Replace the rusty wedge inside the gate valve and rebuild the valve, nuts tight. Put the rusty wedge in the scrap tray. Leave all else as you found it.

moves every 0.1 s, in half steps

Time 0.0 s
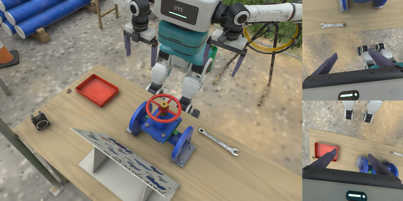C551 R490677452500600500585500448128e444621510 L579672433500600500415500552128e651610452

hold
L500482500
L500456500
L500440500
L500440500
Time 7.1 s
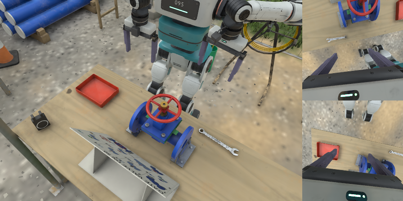C551 R490670452500600500585500448128e444613510 L567655412498600502423497563128e636604439

L508494494496498496500e498490506
L504496496e498494502
hold
hold
hold
hold
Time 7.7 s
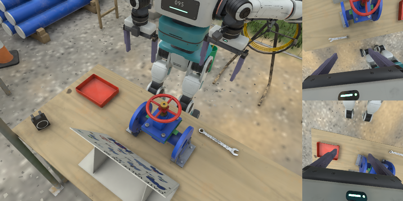C551 R490670452500600500585500448128e444613510 L568654411500600500422500563128e635602440

R474498520500520500460 L464504515500512500460
R447498543500542500460 L428510531500522500460
R425496557500558500460 L403512544500528500460e434472485
R417496565500566500500 L395514546500532500500e422470487
R415494567500568500460 L395516546500534502460e414478485
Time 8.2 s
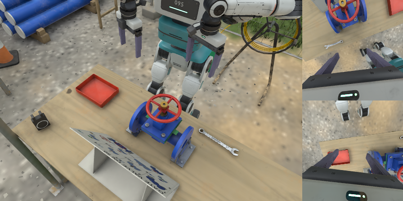C551 R475669463500600499558500418103e433613525 L549656419501600500436501577103e621597436

R413494567502568500460 L393516548500534502460e410484487
R413496567502570500500 L391516546500532502460e406488492
R417496565502568500500 L391516546500534502471e402492498
R427496559502558500500 L393514548500534502500e400498502
R443496545500546500500 L397514546500532502500e400504508
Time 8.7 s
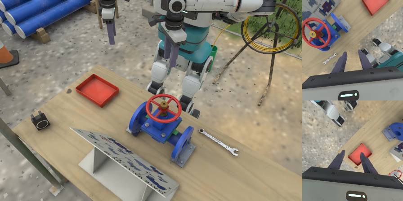C551 R453668481500600500498500400063e424615549 L519661432501600500464500593047e594594435

R468498525500526500500 L407514540500528502500e410506511
L423512533500524502500
R500498500502500502500 L456506517500514502500
L488502504
hold
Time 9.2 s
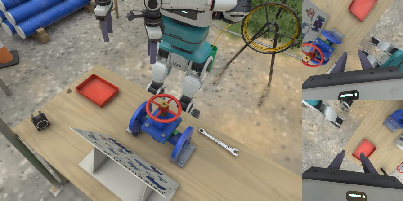C551 R448668484500600500487500401063e423616553 L503663439500600500481500598047e578596437

hold
L500500500
hold
B503500503
B513500512
